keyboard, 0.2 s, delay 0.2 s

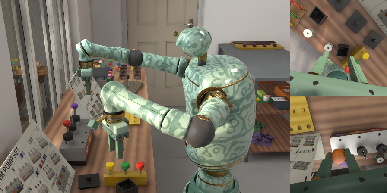R -275 559 1458, 0 100 0, 11 0 -99, 31. L -101 581 943, 0 100 0, -52 0 85, 47. Base. Camera 807, 0 37 93, 100 0 0

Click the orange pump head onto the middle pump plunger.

R> x10 B 10 24 -1.2
